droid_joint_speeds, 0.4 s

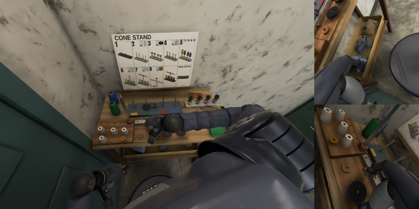R joints 13 56 -55 135 9 -69 59, 368 -178 58, 0 0 -100, 98 20 0, 66, tips 15 6 125, 24 87 126, 6 87 125, -10 40 66, -21 39 59. L joints -15 14 -25 123 20 -88 -38, 267 97 -22, -13 25 -96, -34 90 28, 96, tips 15 12 123, 21 -106 124, 4 -106 125, -13 -107 122, -28 -104 102. Torso joints 737. Base. Head -33 52. Camera 113 -41 661, 52 -33 -79, -54 -84 0

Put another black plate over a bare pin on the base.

[-0.06, -0.02, -0.03, -0.08, -0.09, 0.09, 0.02, 0.37, 0.000, 0.008, 0.000, 0.000, -0.005, 0.000, 0.000, -0.005, 0.000, 0.000, 0.000, 0.000, 0.000, 0.000, 0.000, 0.00, 0.00, 0.00, 0.00, 0.00, 0.00, 0.00, 0.00, 0.000, 0.000, 0.000, 0.000, 0.000, 0.000, 0.000, 0.000, 0.000, 0.000, 0.000, 0.000, 0.000, 0.000, 0.000, 0.000, 0.000, 0.000, 0.000, 0.00, 0.00]
